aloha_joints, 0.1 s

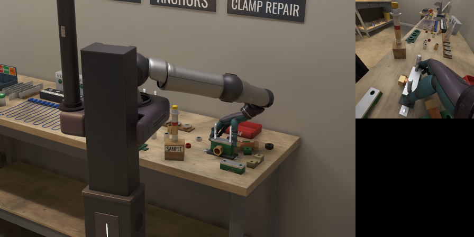R joints 53 105 73 40 -50 96 -85, 490 -200 60, -49 11 -86, 21 98 1, 90, tips 15 -4 125, 21 102 125, 4 100 126, -12 97 122, -28 96 107. Torso joints 843. Base. Camera -1503 -717 969, 88 31 -37, 34 -94 0
[0.929, 1.841, 1.282, 0.692, -0.866, 1.677, -1.486, 0.94, 0.015, -0.004, 0.125, 0.021, 0.102, 0.125, 0.004, 0.100, 0.126, -0.012, 0.097, 0.122, -0.028, 0.096, 0.107, 0.843, 0.000, 0.000, 0.000]

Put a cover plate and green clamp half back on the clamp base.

[0.929, 1.842, 1.281, 0.690, -0.867, 1.678, -1.488, 0.99, 0.015, -0.007, 0.125, 0.021, 0.105, 0.125, 0.004, 0.104, 0.126, -0.012, 0.102, 0.122, -0.028, 0.100, 0.104, 0.843, 0.000, 0.000, 0.000]
